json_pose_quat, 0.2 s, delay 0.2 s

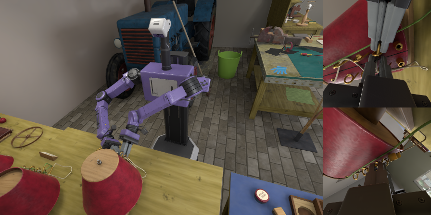R 630 -63 116, 51 85 9, -54 41 -74, 5. L 636 -19 134, 89 9 -44, -43 43 -79, 12. Base. Camera 990 383 787, -72 -34 -61, -37 92 -8
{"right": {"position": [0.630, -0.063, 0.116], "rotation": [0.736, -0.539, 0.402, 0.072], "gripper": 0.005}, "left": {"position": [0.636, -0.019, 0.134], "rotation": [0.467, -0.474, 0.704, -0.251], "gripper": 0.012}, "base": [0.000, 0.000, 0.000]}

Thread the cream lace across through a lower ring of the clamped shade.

{"right": {"position": [0.618, -0.123, 0.100], "rotation": [0.692, -0.554, 0.449, 0.113], "gripper": 0.000}, "left": {"position": [0.633, -0.019, 0.135]}}
